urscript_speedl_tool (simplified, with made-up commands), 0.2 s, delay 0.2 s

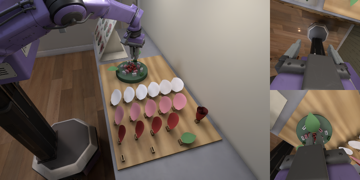R -6 447 703, 1 100 6, 94 1 -33, 13. L -360 299 749, 0 100 0, 30 0 -95, 94. Base. Camera 557, -1 71 71, 100 1 0

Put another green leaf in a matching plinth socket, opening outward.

right: speedl(in_tool([0.006, -0.002, 0.004, 0.01, 0.00, -0.02]), a=5)
right: rq_move(228)
left: speedl(in_tool([0.000, 0.000, 0.000, 0.00, 0.00, 0.00]), a=5)
left: rq_move(0)
set_base([0.000, 0.000, 0.00])
